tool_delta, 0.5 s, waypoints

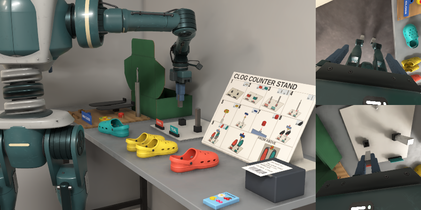R 93 362 1851, -1 100 0, 46 1 -89, 15. L -484 217 1709, 0 100 0, 100 0 -1, 110. Base. Camera 1294, 0 21 98, 100 1 0

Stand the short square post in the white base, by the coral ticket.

R514495537500501500485 L500500500 B500500500
